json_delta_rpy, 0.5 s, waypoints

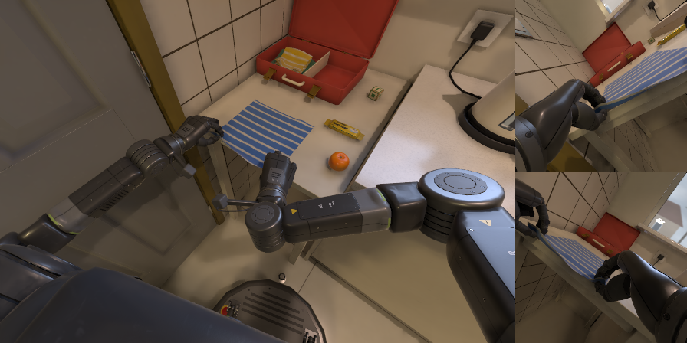R 437 112 851, 59 15 -80, 80 2 59, 0, tips 16 43 122, 23 56 124, 6 57 123, -10 41 58, -21 41 53. L 502 308 850, 59 -18 -79, -75 22 -62, 0, tips 16 -43 121, 24 -57 125, 5 -56 124, -10 -42 58, -22 -41 53. Base. Head 19 50. Camera 105 27 1322, 54 20 -82, 32 -95 -3

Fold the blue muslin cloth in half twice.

{"right": {"position": {"x": -0.2, "y": -0.3, "z": 1.0}, "rotation": {"roll": 0.0, "pitch": 0.1, "yaw": 0.0}, "thumb": {"thumb_x": -0.1, "thumb_y": 3.9, "thumb_z": -1.5}, "index": {"index_x": -1.0, "index_y": -4.1, "index_z": -1.0}, "middle": {"middle_x": -0.9, "middle_y": -3.2, "middle_z": -0.5}, "ring": {"ring_x": -1.0, "ring_y": 1.4, "ring_z": -1.8}, "little": {"little_x": 0.2, "little_y": 1.0, "little_z": -1.4}}, "left": {"position": {"x": 0.7, "y": 0.4, "z": 0.3}, "thumb": {"thumb_x": 1.0, "thumb_y": -8.0, "thumb_z": -3.0}, "index": {"index_x": -1.9, "index_y": 7.1, "index_z": -2.1}, "middle": {"middle_x": 0.0, "middle_y": 4.9, "middle_z": -2.0}, "ring": {"ring_x": 0.1, "ring_y": -0.2, "ring_z": -1.4}, "little": {"little_x": 0.4, "little_y": 0.3, "little_z": -0.9}}, "head": {"pan": 0.0, "tilt": -0.1}}
